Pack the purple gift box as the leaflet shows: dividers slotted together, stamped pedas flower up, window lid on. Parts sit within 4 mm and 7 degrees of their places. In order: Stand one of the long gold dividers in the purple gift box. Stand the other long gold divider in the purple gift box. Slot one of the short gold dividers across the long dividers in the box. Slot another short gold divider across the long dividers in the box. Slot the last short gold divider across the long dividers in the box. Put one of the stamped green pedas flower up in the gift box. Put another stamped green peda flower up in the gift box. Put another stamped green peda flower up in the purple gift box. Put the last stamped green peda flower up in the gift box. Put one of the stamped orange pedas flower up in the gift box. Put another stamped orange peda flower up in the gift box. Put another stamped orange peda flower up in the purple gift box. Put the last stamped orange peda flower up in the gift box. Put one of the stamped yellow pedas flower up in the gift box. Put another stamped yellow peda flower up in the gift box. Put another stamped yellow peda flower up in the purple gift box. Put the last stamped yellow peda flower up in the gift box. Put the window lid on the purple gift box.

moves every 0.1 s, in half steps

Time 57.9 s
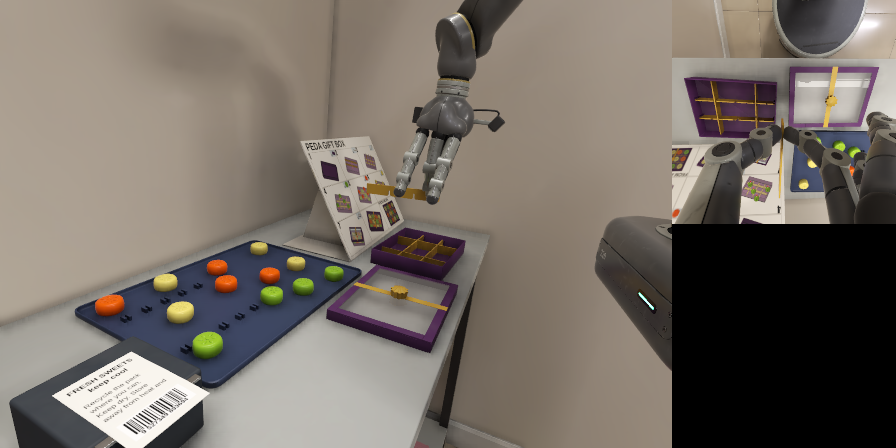C517 R554533434494600499450496414000t500485675i530611668m500508677r470611668e592406363

R597500520498502504500
R587500545496502505500
R559510569497504507500
R523526583497504507500
R500550579499502506500
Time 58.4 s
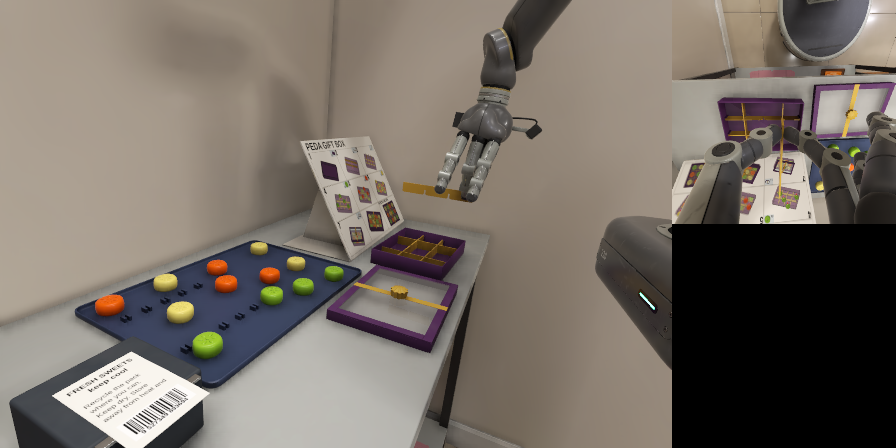C517 R572535448487599497448491415000t500485675i530611668m500508677r470611668e597408372

R494576559
R494594535501502502500
R496602519
R497592509
R497574502
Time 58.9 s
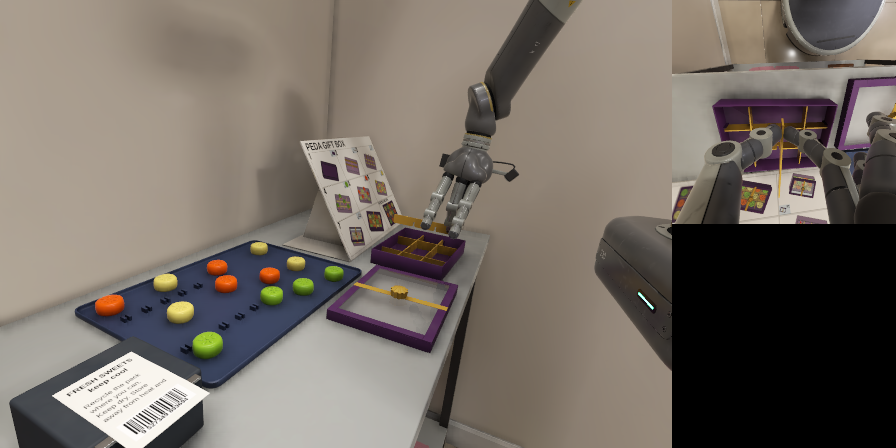C517 R572559458486599495447489416000t500485675i530611668m500508677r470611668e596421393

R497546499
R498520497501500502500
hold
hold
R500498500
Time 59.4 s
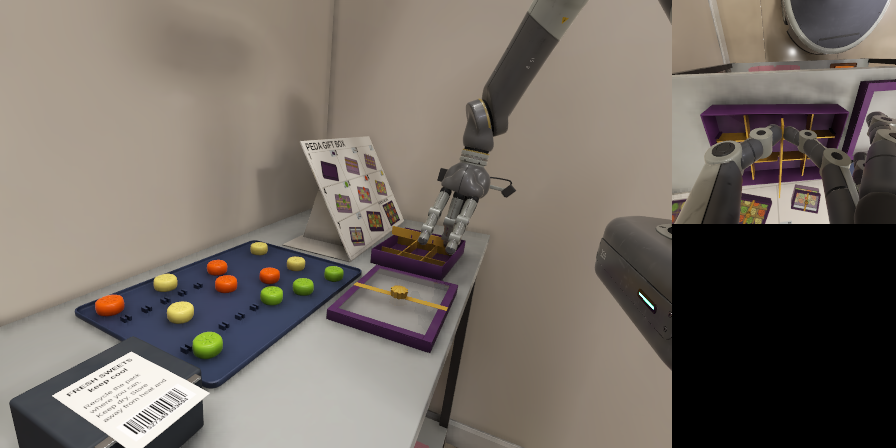C517 R571566457485599496447489416000t500485675i530611668m500508677r470611668e597423396

hold
hold
R498502501502498503500
R498502501503498505500
R499504503505498504500
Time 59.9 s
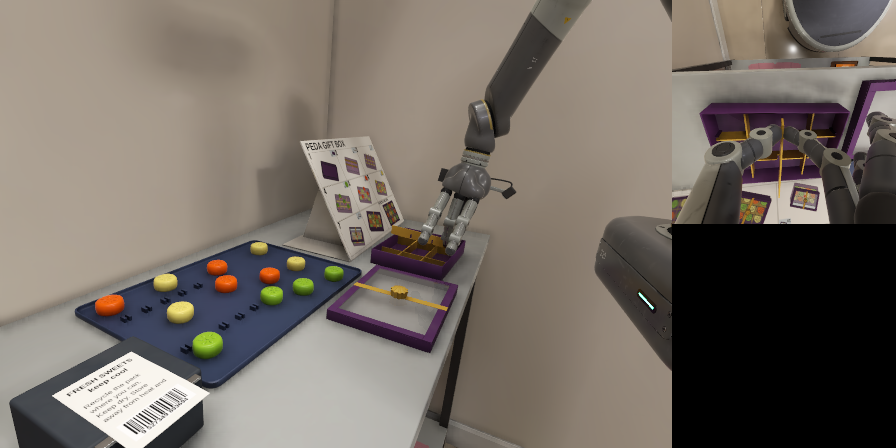C517 R571566458483599498448489415000t500485675i530611668m500508677r470611668e598423396

R499504503505496504500
R500508500e516506506
R502512499e515508509
R503510498
R505506497
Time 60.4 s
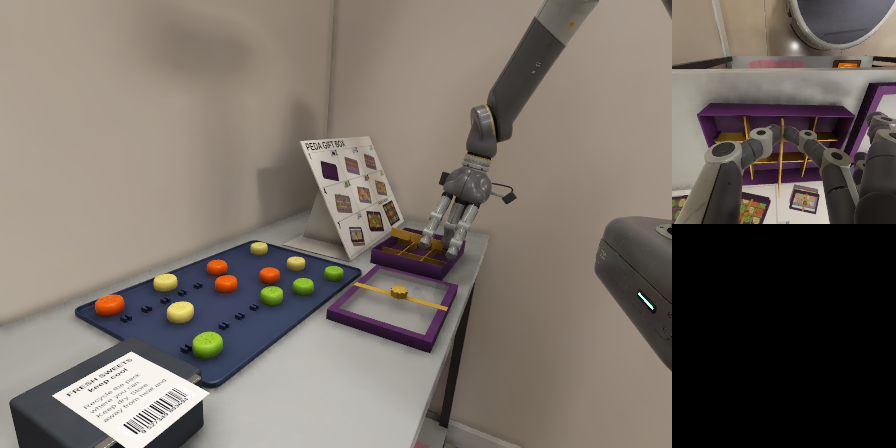C517 R571568458482598499450490414000t500485675i530611668m500508677r470611668e601424398

R502506496498500497500
R499506498495500492500
R497508502495500492500
R497510502497500495500
R501514502498500497500
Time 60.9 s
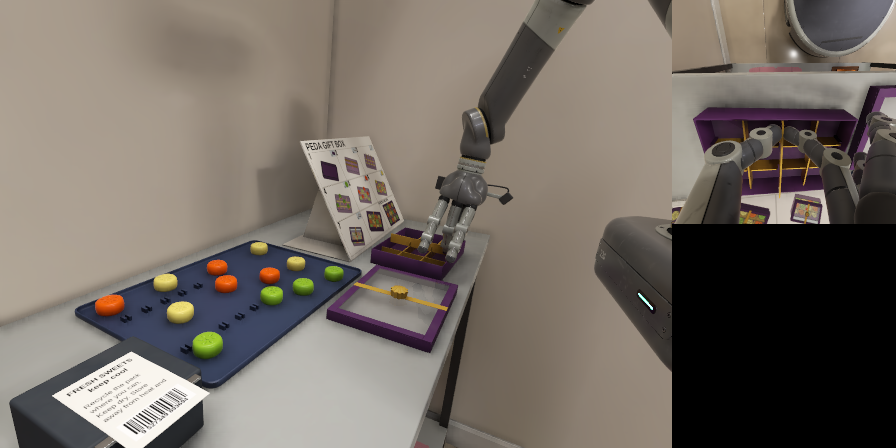C517 R571571458487599495449489414000t500485675i530611668m500508677r470611668e597426399

R500516500
R497518499
R500518500
R500514500
R500508500
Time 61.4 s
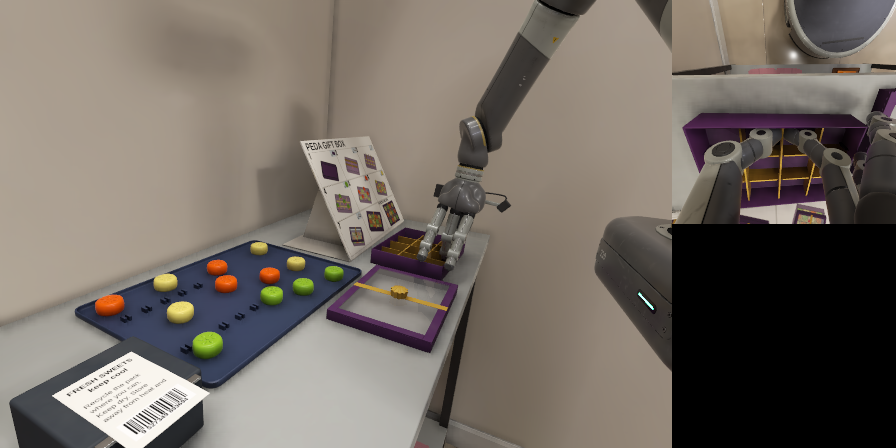C517 R571575458487599495449489414000t500485675i530611668m500508677r470611668e597429402

hold
hold
Rt500501500
Rm500499500
Rt500499500m500501500
Rt500498500m500502500
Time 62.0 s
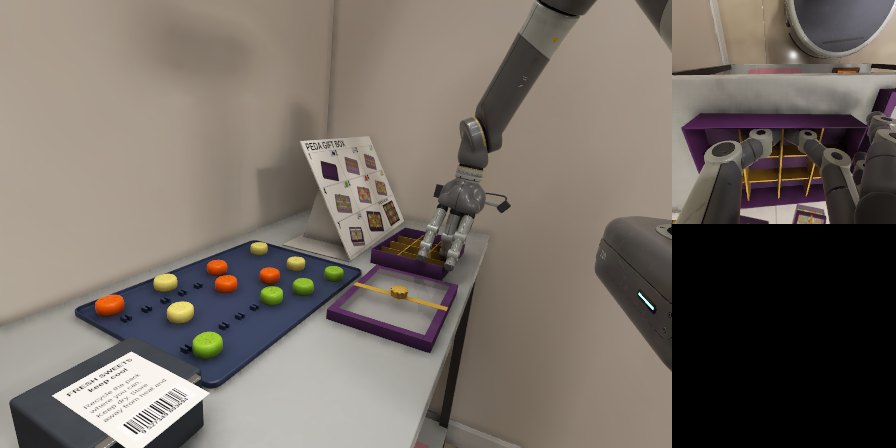C517 R571575458487599495449489414000t500485676i530611668m500509678r470611668e597429402

R500502500t500496500m500504500
Rt500496500m500504500
Rt500498500
hold
R500496500t500501500
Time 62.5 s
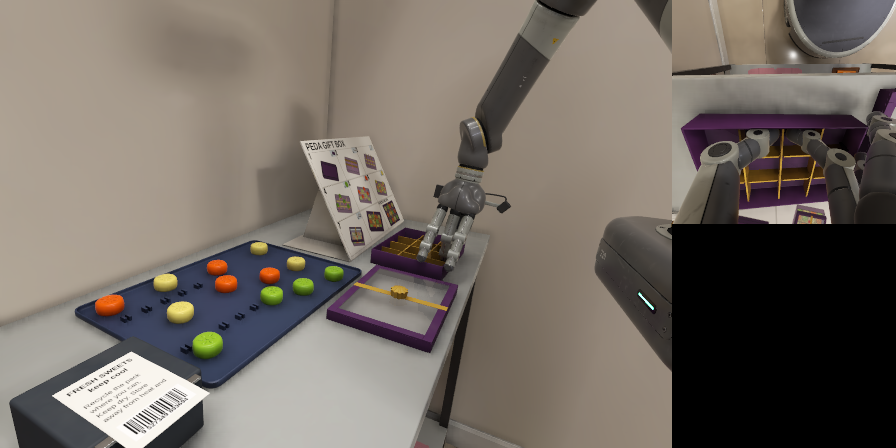C517 R571575458487599495449489414008t500481676i530611668m500513677r470611667e597429403

R500480500
R500462500i500501499m500501500r500501500
R500454500i500507495m500502500r500507495
R500458500t500499500i500510492m500503500r500509493
R500476500i500510492r500505495
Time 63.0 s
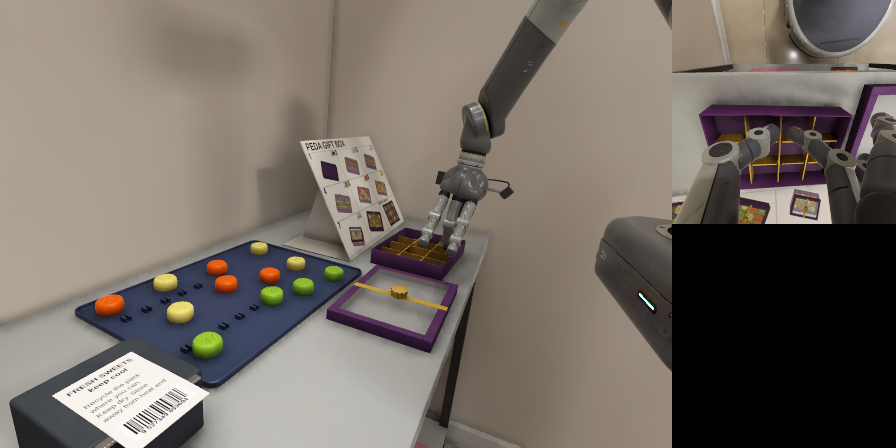C517 R571566458487599495449489414009t500482676i530616664m500515677r470616665e597424397

Ri500507494r500505496
R500500500i500505496r500505496
hold
Rm500501501r500505495
Rt500489504m500511504r500505495
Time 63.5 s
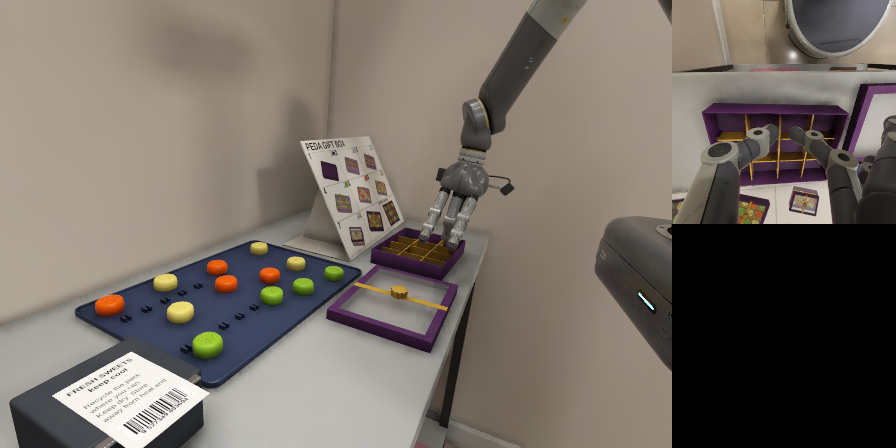C517 R571565458487599495449489414012t500481676i530625657m500516678r470620661e597424397

Rt500468508m500535507
Rt500445505m500556503r500505496
Rt500440498m500557497
Rt500455494m500543493
Rr500504496
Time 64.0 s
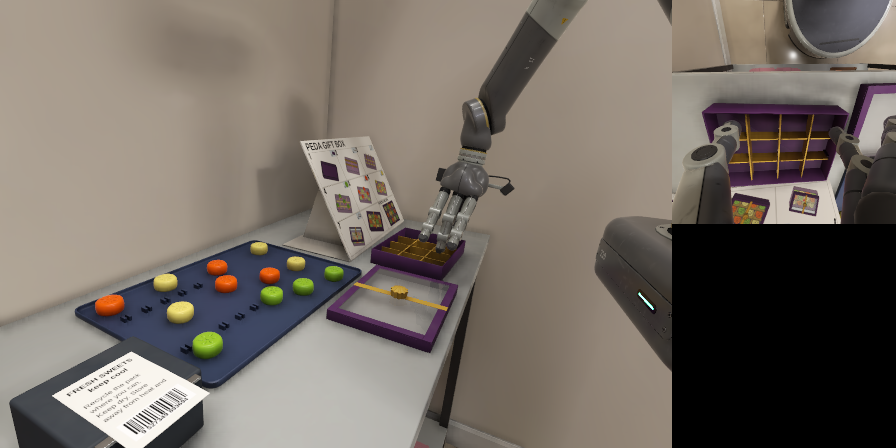C517 R571565458487599495449489414136t500421681i530625657m500581681r470622659e597424397

Rt500484494r500503497
hold
R497498499t500500498m500496500r500502498
R486488493500498500500t500511499m500488500
R473478484502496499500t500512500m500488500
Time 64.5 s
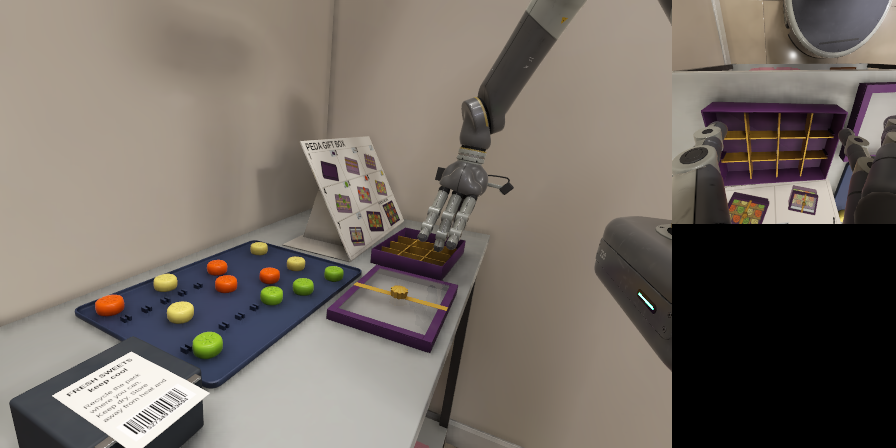C517 R570564457487599495450489414149t500413676i530625657m500584679r470622660e597423396

R463480476501494497500t500511500m500489500r500503497
R456488474499492498500t500508500m500489500
R455494475499492498500t500507500m500489500
R455496472501492497500t500506500m500489500
R454498470501492497500t500507500m500489500
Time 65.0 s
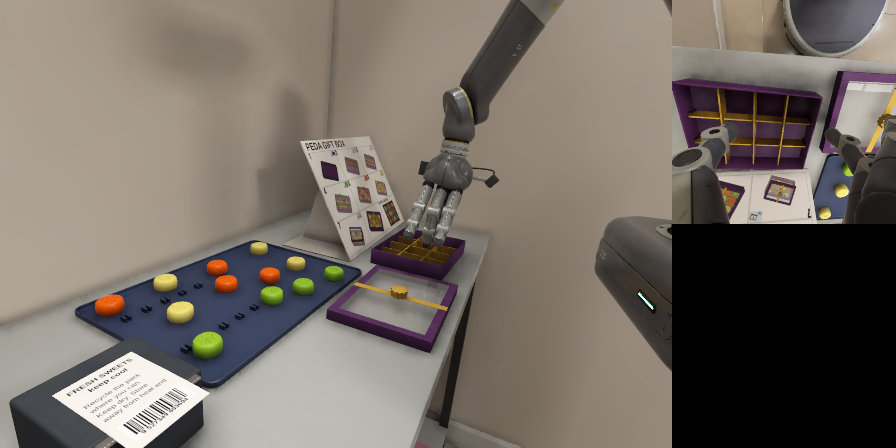C517 R559561450490599495456491411117t500426676i530625657m500566678r470621660e591420391

R454500473500492500500t500507500m500489500
R453500476500492500500t500508499m500489499
R455500475501492497500t500508499m500489499
R455500472501492497500t500509500m500488497
R455502472500492500500t500509500m500488492
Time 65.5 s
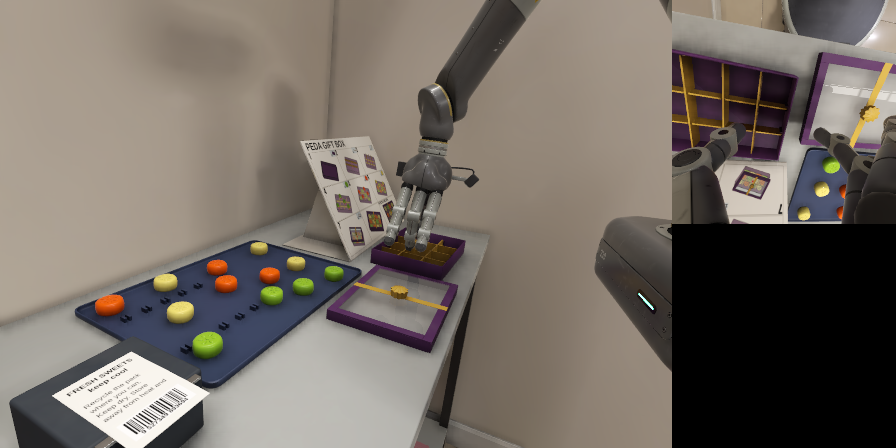C517 R546561443492600495463492408089t500437676i530625657m500549677r470621660e585419389

R455502475500492500500t500509500m500487486
R455502475501492497500t500510500m500488486
R454502473501492497500t500509500m500491490
R455502472500492500500t500511494m500497496
R455502472500492500500t500512489m500498499
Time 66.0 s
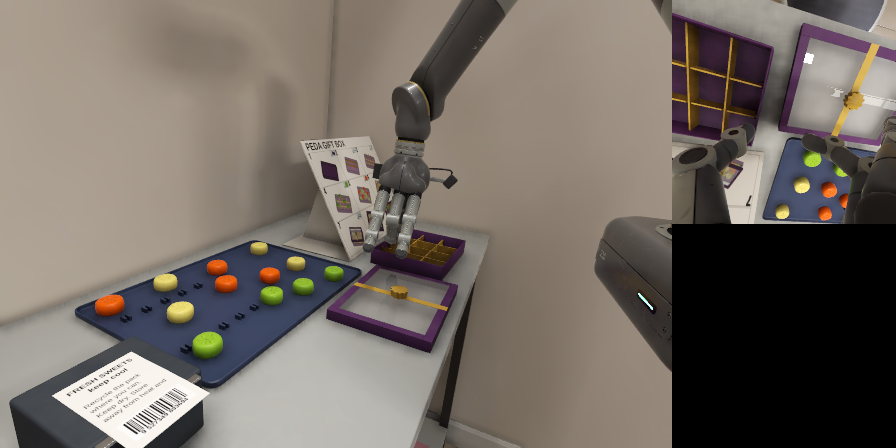C517 R533562436494600494470493405059t500450675i530625657m500532660r470621660e579420387

R454502473502492499500t500512485
R454502473502490499500t500512486
R454502473501490497500t500505498i500498502m500496499r500503498
R455502472499492498500t500496504i500501500m500499500r500504496
R454502473500492500500t500498500
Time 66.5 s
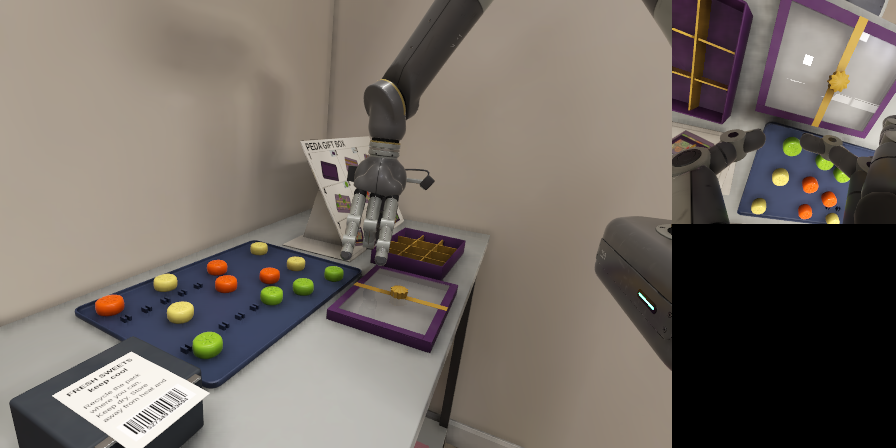C517 R521562428496600494478494403042t500464662i530624657m500529660r470622659e572421385

R455502475502492499500t500502495m500501500
R456502474502492499500r500501499
R455504475502492499500t500504498
R455504475502492499500t500500501i500499501m500497499r500498502
R455504472502492499500t500501500i500500499m500501500r500501500
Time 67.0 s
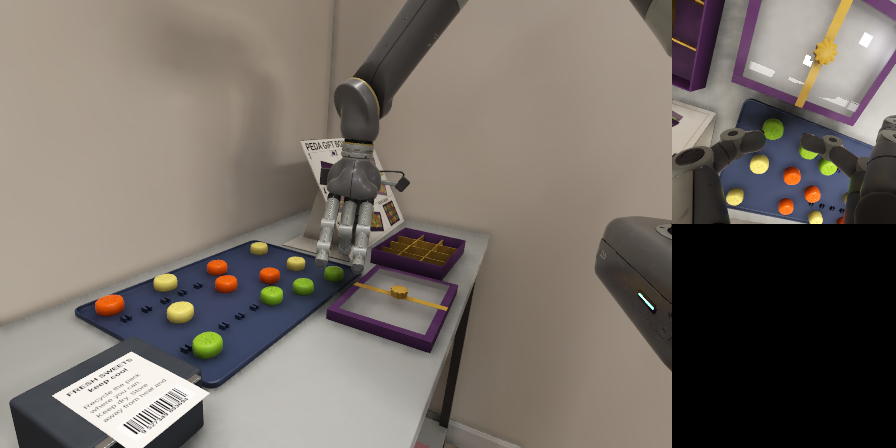C517 R508563421497600496485495401041t500466658i530624658m500530660r470624657e564423383

R455504472500492500500t500501500m500501500
R455506475500492500500i500502498e467512490
R455508475502492499500i500503497
R455512472502492499500i500503497
R458514473502492499500i500505496
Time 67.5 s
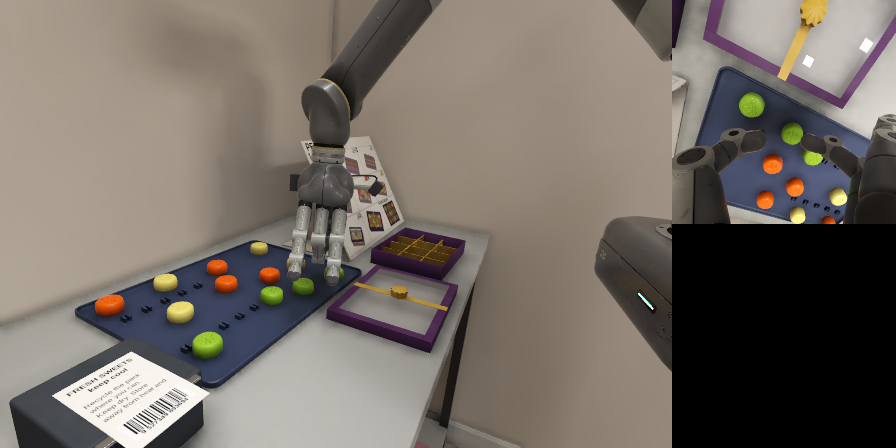C517 R495566414499600496493496400041t500467658i530620661m500531660r470623658e556426381

R465520480502494499500i500503497
R472526483500494500500
R485518491i500505496
R496506498i500505496
hold
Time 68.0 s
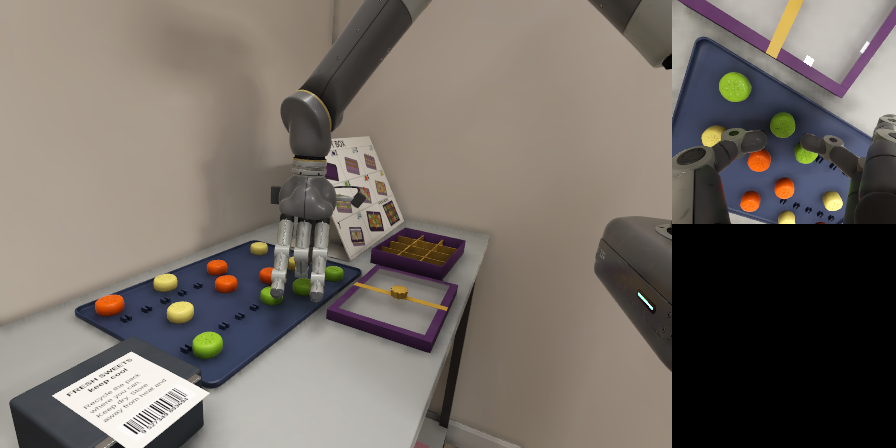C517 R489570410500600496497496400041t500467658i530622659m500531660r470623658e550430381

hold
R500516500500506500500t500501499
R500530500500512500500t500503499i500499501m500497499r500500499
R499536498500510500500t500504500i500500499m500497500r500501498
R500532500t500505500i500500499m500495500
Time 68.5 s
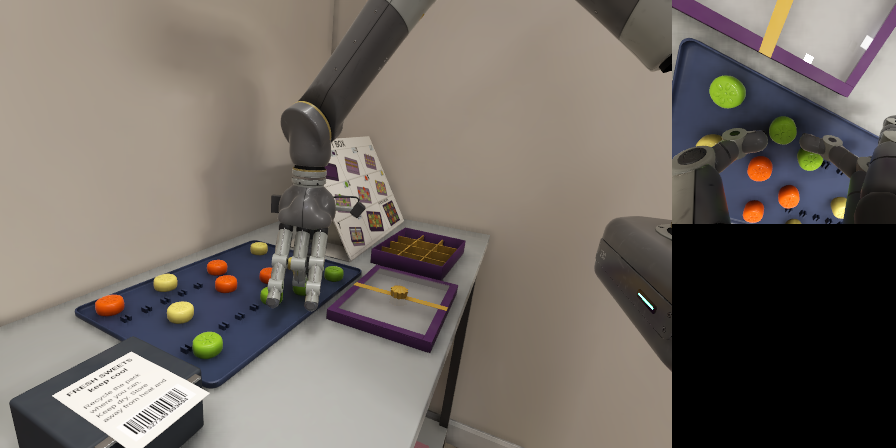C517 R489575410499600496491496400037t500469658i530624658m500529659r470620661e548433382

R500520500500502500500t500504500i500501499m500496501
R500508500t500504500m500496500
Rt500498500m500499500
Rt500500499i500497503m500497499r500504496
Rt500501499i500493506m500495498r500501500
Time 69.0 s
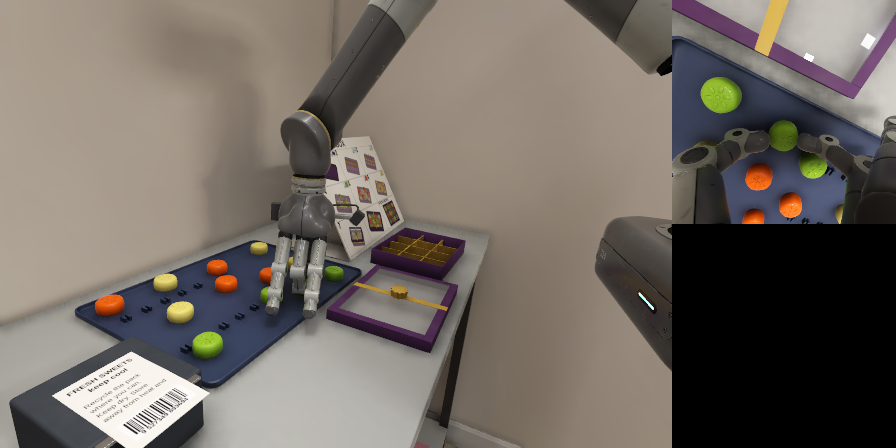C517 R489578410499600496490496401032t500471658i530624658m500526660r470619662e547434383

Ri500493506r500498502
Rt500503499i500492506m500495499r500496503
R500500500i500492506r500494504
R501494502i500492506m500496499r500495504
R507474507500502500500t500502499i500492505m500497499r500495503
